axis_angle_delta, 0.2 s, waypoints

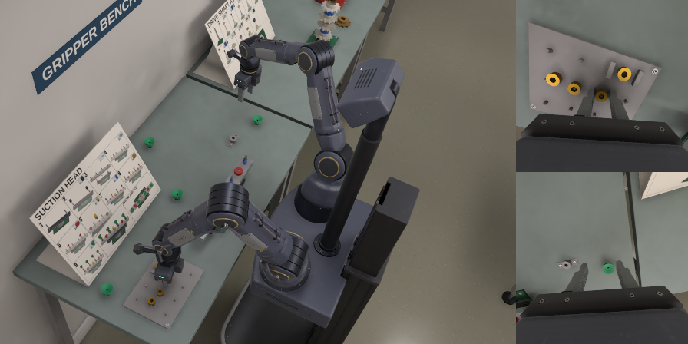R 482 -421 132, 0 -1 -100, -16 -99 1, 52. L 367 327 22, 0 0 -100, 22 -98 0, 29. Base. Camera -67 1016 1571, 19 -60 -77, -90 -43 12

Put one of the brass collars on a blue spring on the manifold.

right position: 0.0 0.0 0.0
left position: 0.0 0.0 0.0; rotation: 0.05 -1.00 0.08 0.1; gripper: 1.3
base: 0.0 0.0 0.0
